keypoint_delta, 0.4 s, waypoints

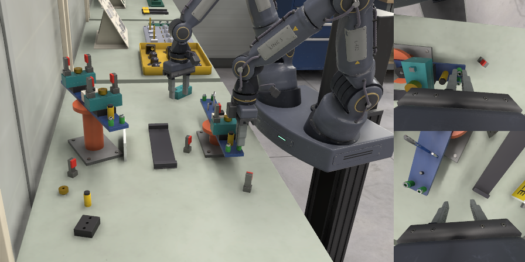R -39 565 1405, 0 100 0, -72 0 -69, 52. L 150 569 1075, 0 100 0, 17 0 -99, 11. Base. Camera 1536, 2 45 89, 100 -4 0

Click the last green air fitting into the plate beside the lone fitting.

R500500500 L500511501499500509502500489 B500500500
